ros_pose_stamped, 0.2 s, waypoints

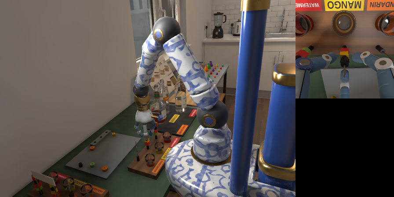R 404 -78 108, 0 0 -100, 49 87 0, 35, tips 0 -26 147, 22 12 146, -22 13 147. Base. Camera -103 709 707, 48 -79 -39, -87 -48 -9
pose: {position: {x: 0.4043, y: -0.0781, z: 0.1081}, orientation: {x: 0.256, y: 0.967, z: -0.001, w: 0.000}}
gripper: {position: 0.0348}
thumb: {thumb_x: 0.0000, thumb_y: -0.0255, thumb_z: 0.1466}
index: {index_x: 0.0218, index_y: 0.0123, index_z: 0.1463}
middle: {middle_x: -0.0221, middle_y: 0.0128, middle_z: 0.1468}
base: {forward: 0.0000, left: 0.0000, turn_left: 0.000}

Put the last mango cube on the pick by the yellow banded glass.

pose: {position: {x: 0.4217, y: -0.0820, z: 0.1484}, orientation: {x: 0.251, y: 0.968, z: -0.004, w: 0.001}}
gripper: {position: 0.0350}
thumb: {thumb_x: 0.0000, thumb_y: -0.0256, thumb_z: 0.1466}
index: {index_x: 0.0219, index_y: 0.0124, index_z: 0.1462}
middle: {middle_x: -0.0220, middle_y: 0.0123, middle_z: 0.1468}
base: {forward: 0.0001, left: 0.0001, turn_left: 0.000}
